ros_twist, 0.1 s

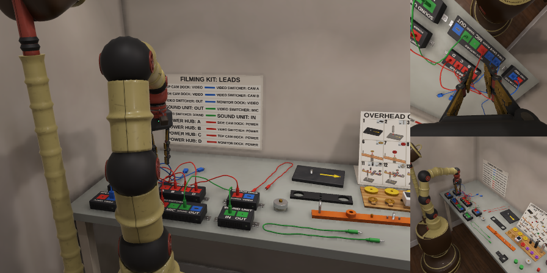R 413 180 1008, -1 1 -100, -75 66 1, 29. Base. Camera -564 -446 1489, 86 40 -33, 41 -91 -4

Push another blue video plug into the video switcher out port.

twist: {linear: {x: 0.175, y: 0.049, z: -0.008}, angular: {x: -0.02, y: -0.02, z: 1.40}}
gripper: {position: 0.029}
cmd_vel: {linear: {x: 0.000, y: 0.000}, angular: {z: 0.00}}
